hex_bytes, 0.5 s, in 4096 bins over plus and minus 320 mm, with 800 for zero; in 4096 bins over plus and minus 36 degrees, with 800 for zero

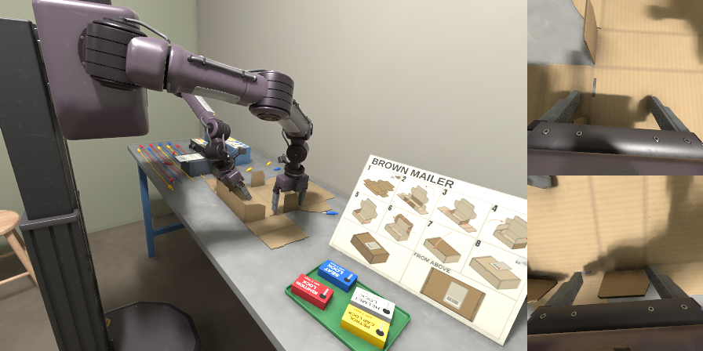R 118 472 875, -6 100 4, 85 3 52, 104. L -55 484 998, 45 85 27, 49 1 -87, 109. Base. Camera 1303, 3 38 92, 100 -7 0

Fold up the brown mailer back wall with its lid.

80C77973C84C8057ED0E4800800800800800800000800800800
